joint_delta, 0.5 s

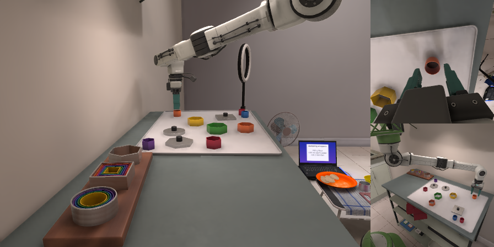R joints 17 74 79 28 -73 -81 -61, 868 -394 59, 0 0 -100, 27 -96 0, 52. Torso joints 435. Base. Camera 446 818 289, 29 -92 -25, -96 -29 -3

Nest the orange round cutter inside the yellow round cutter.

R516487493462506521520500 B500500500
